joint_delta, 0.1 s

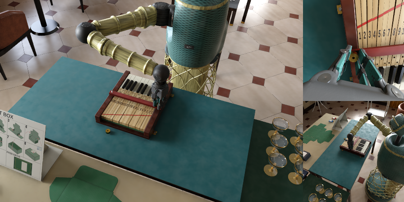R joints 98 41 79 121 -87 -83 -73, 607 -78 893, 0 -1 -100, -46 -89 1, 22. Torso joints 587. Base. Camera 1642 158 2050, -66 -18 -73, -28 96 2

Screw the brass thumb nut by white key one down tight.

R506498495499502501759494 T499
